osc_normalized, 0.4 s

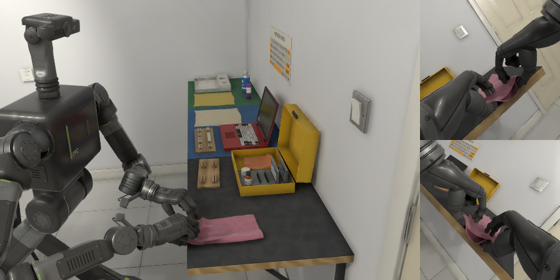R 444 -138 26, 41 40 -82, 64 50 58, 21, tips 15 27 125, 24 63 125, 6 63 125, -10 40 66, -21 39 60. L 429 -68 26, 56 -15 -82, -81 11 -57, 18, tips 15 -30 124, 24 -63 125, 6 -64 125, -10 -40 66, -22 -39 59. Base. Camera 666 -950 713, -16 90 -41, 99 15 -5

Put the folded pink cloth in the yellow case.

[-0.002, 0.000, 0.000, 0.000, 0.000, 0.000, 0.87, -0.002, 0.037, 0.001, 0.000, -0.038, 0.001, 0.000, -0.038, 0.001, 0.000, 0.000, 0.000, 0.000, 0.000, 0.000, 0.000, 0.000, 0.000, 0.000, 0.000, 0.000, 0.88, 0.001, -0.034, 0.001, 0.000, 0.045, 0.004, 0.000, 0.033, 0.002, 0.007, 0.001, 0.000, 0.000, 0.000, 0.000, 0.000, 0.000, 0.000]
